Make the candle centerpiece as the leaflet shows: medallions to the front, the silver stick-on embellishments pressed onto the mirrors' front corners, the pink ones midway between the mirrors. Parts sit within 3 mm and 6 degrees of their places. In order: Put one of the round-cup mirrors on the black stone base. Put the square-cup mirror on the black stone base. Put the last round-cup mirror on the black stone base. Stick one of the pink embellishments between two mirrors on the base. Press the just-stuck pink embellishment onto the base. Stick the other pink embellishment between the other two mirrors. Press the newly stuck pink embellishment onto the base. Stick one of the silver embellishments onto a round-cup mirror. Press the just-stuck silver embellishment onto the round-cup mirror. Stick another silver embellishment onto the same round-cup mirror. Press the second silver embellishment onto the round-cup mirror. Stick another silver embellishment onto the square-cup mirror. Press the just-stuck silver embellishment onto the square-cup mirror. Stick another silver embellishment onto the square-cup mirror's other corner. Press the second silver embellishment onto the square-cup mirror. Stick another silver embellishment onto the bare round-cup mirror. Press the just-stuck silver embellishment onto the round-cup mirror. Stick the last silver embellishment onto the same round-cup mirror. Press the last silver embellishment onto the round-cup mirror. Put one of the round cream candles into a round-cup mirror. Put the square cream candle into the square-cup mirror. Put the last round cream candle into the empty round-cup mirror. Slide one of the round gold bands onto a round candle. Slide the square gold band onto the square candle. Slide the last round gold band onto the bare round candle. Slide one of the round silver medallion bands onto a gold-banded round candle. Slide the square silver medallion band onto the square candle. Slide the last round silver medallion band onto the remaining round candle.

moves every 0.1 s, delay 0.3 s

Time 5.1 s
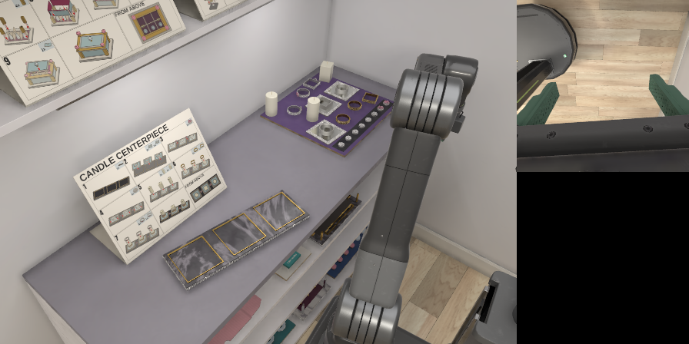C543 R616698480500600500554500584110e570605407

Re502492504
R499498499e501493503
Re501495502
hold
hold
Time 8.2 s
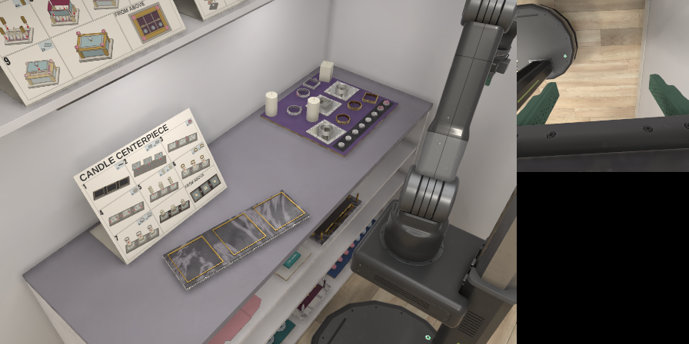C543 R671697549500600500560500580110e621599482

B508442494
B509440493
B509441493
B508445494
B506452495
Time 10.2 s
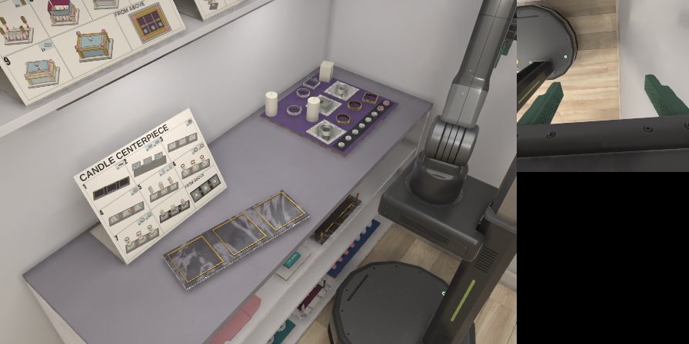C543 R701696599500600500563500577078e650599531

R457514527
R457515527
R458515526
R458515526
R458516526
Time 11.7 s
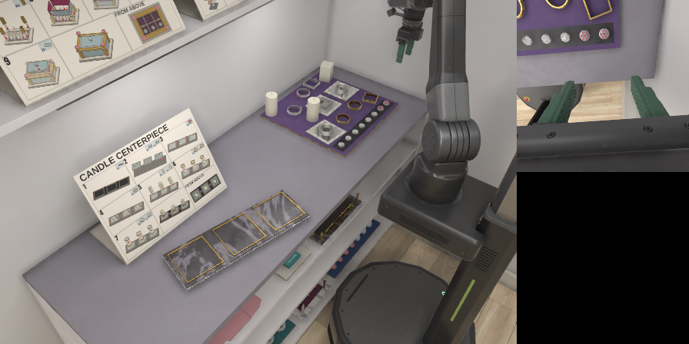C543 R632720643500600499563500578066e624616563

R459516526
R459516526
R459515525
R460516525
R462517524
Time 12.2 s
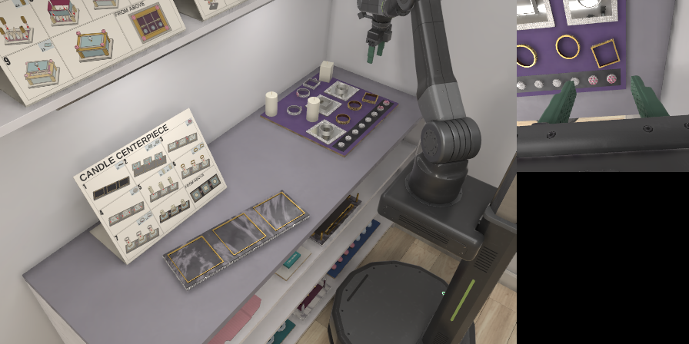C543 R609729659500600499563500578066e612631575

R466517522
R476516515
R487514507
R495507502
hold
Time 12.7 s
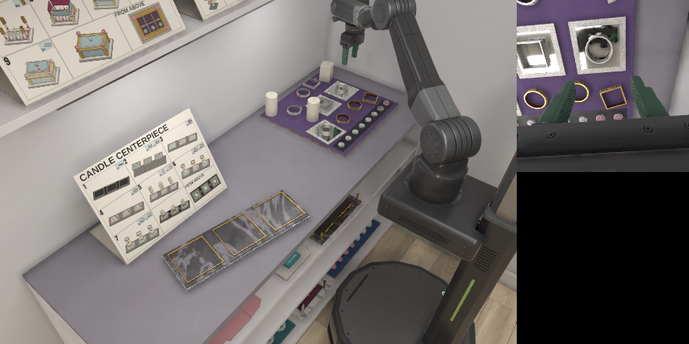C543 R591738671500600499563500578066e602647583

R500499499
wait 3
R500498498
R500498497
R500498497
hold
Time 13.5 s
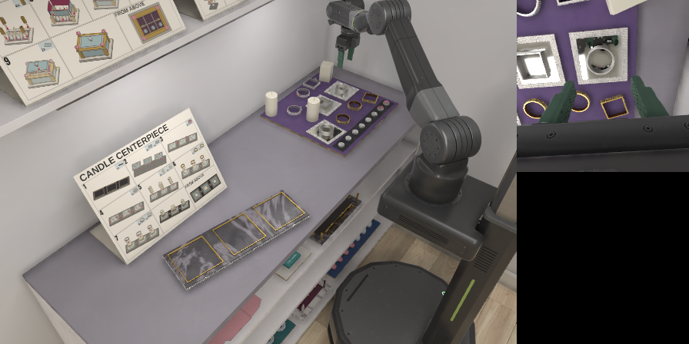C543 R589741672500600500563500578066e600652585

hold
R501509498
R501520497
R501531497
R500538496
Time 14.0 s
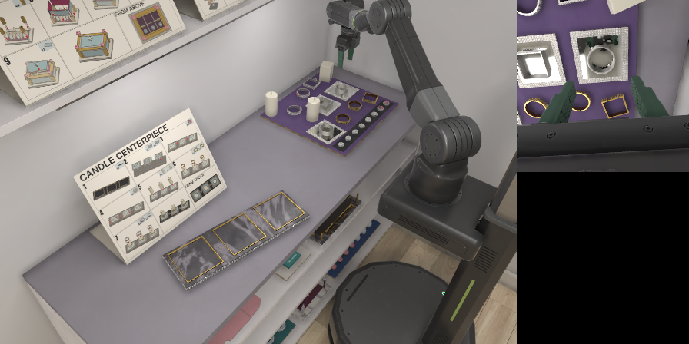C543 R589742672500600500563500578066e600652585

R501540496
R501537496
R501531497
R500524498
R500516499
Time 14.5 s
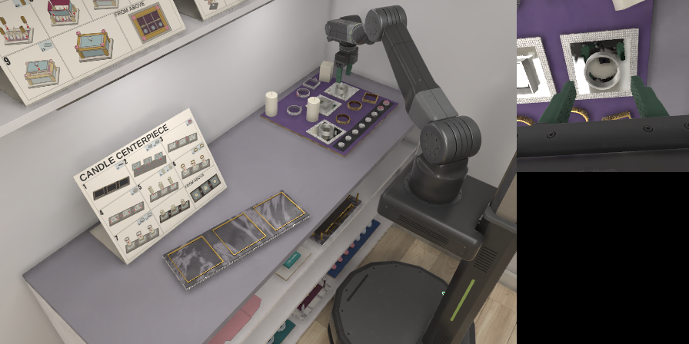C543 R589763670500600500563500578066e599661589

R500511498
R500505499
hold
hold
hold
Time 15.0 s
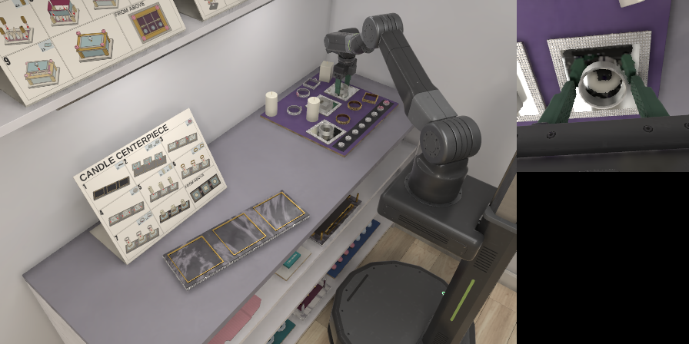C543 R589772670500600500563500578066e598666590

R500498498500501500479
hold
R500499499
hold
hold
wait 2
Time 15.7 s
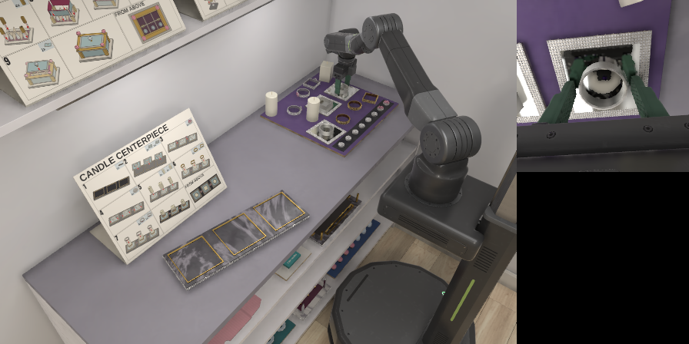C543 R589772670500600500563500577066e598666590

R501498499
R500492499
R500481498
R500467498
R499454498
R497449493
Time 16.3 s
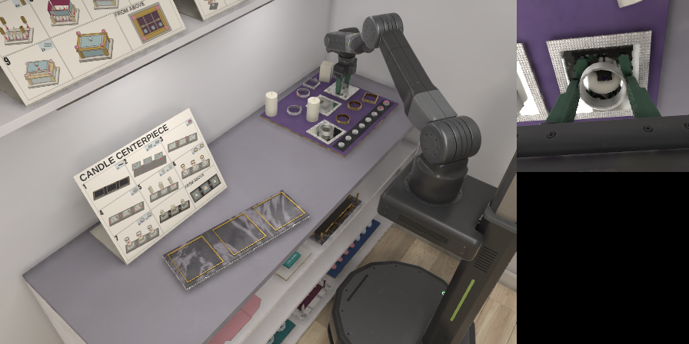C543 R589769670500600500563500577055e599664590

R493448486
R487454477
R480463467500501500500
R475475459
R473487455500501500500
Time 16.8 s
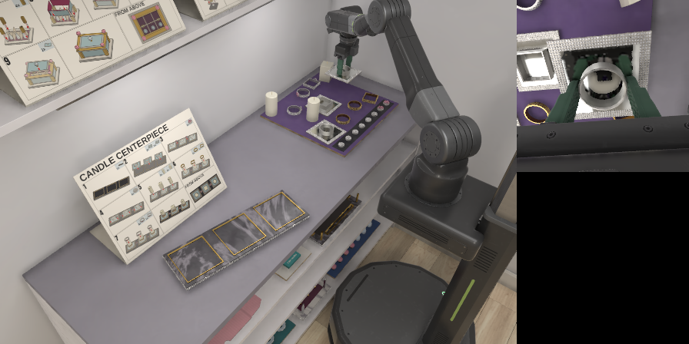C543 R586743664500600500563500577055e599645581

R472496453500502500500
R472501453
R472503453499501500500
R472503452499501500500
R472503452500501500500
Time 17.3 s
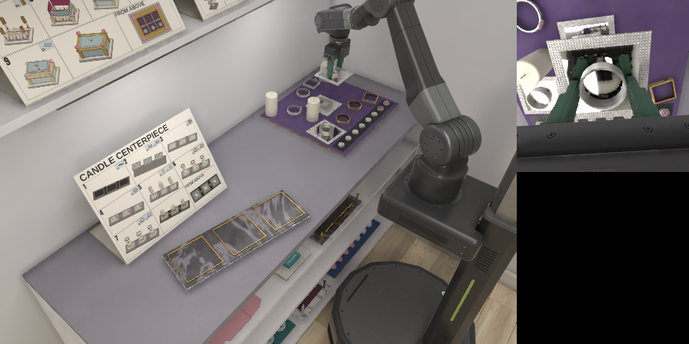C543 R571737640500600501565499576055e592628565

R472503452500502500500
R472504453
R472504453500501500500
R472504453500501500500
R472503453500501501500
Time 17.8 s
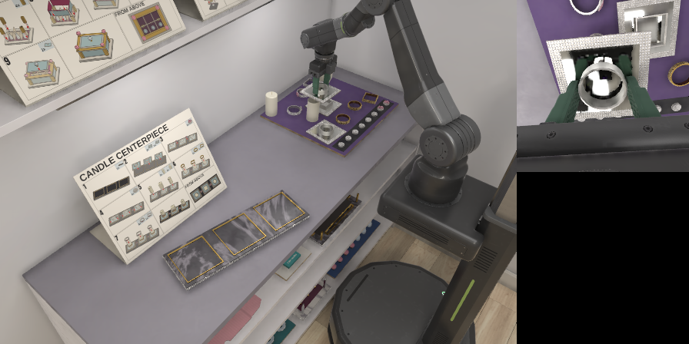C543 R555740614500600500567499574055e584620551

R472503453499502501500
R472503453
R472504453500501500500
R472504453500501500500
R472504453500502500500
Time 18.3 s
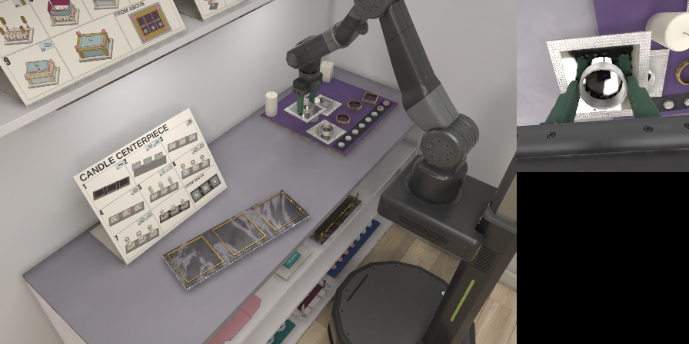C543 R540743588500600500569500572055e576616537

R473504453
R473503453499501501500
R473503454499501501500
R472504454500502500500
R472504453
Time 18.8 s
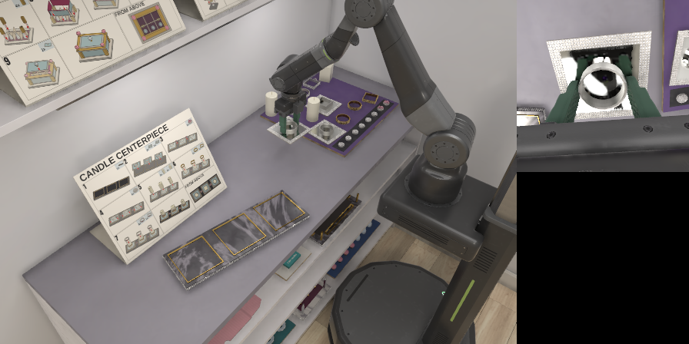C543 R525745565500600501571499570055e569615525

R473504453499501500500
R473504454499501501500
R472504455500502501500
R473503454
R473503454499501500500
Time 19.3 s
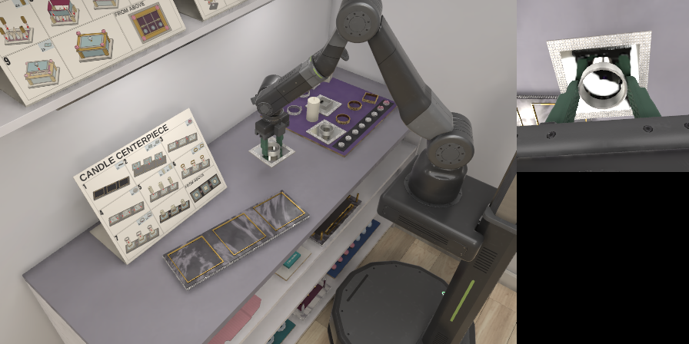C543 R510748539501600500573499568055e561617511

R473503454499501500500
R472504454500502501500
R473504454
R473504454499501500500
R473503454499501500500
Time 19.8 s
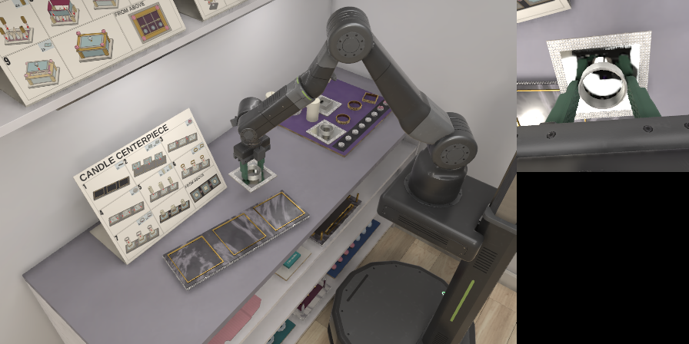C543 R494751513501600500575499566055e554622496

R473503454500501501500
R473503455500501501500
R473504455
R473504454499502500500
R473504454
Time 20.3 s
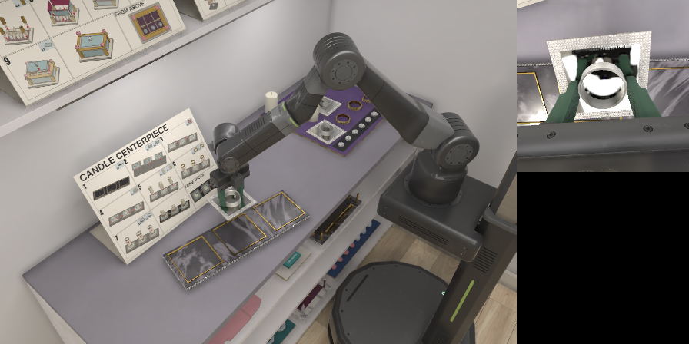C543 R478754487500600501577499564055e547631481

R473504454500501501500
R473504455500501501500
R475505457
R480508466
R487511478
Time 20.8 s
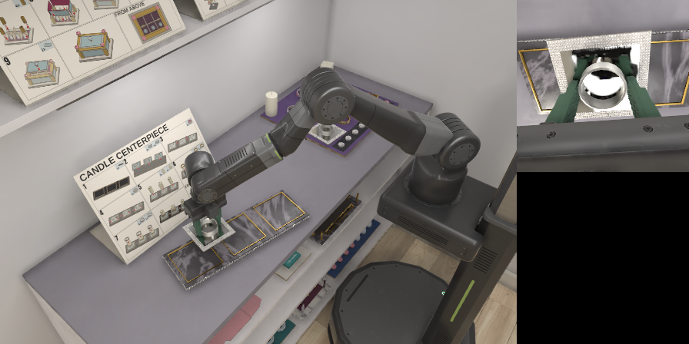C543 R463757461501600501578499562055e540645467

R494509489
hold
R501499500
R502499500500501500500
hold
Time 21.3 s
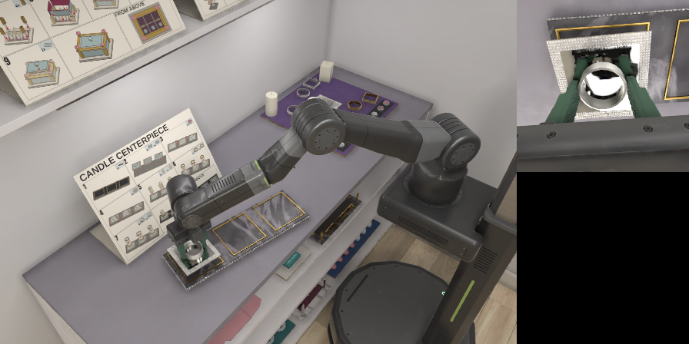C543 R454762447500600500579500562055e536659459

hold
R501504503500501500500
R502510505500503501500
R502513504
R501513502
